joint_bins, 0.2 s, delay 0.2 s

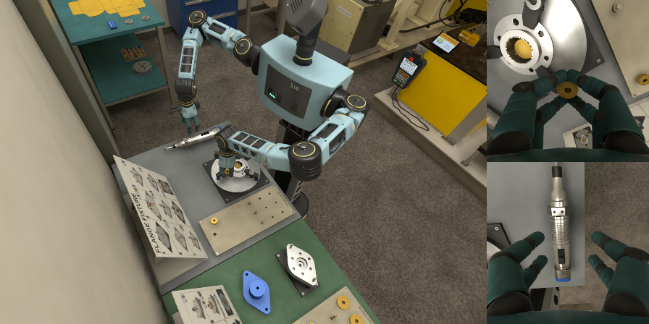R joints 49 94 -72 132 -104 71 -29, 317 -350 101, 0 0 -100, -36 -93 0, 59, tips 19 -38 131, 19 38 131, -19 37 131, -19 -38 131. L joints 92 8 -110 97 -90 70 128, 381 -39 103, 0 0 -100, 77 63 0, 0, tips 19 5 130, 19 -7 130, -19 -5 130, -19 6 130. Torso joints 802. Base. Camera 845 427 1079, -45 -38 -81, -69 72 5

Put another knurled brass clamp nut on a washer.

128 128 128 128 128 128 128 135 128 128 128 128 128 128 128 128 128 128 128 128 126 125 127 126 125 127 139 0 128 128 128 128 128 128 128 128 128 128 128 128 128 128 128 128
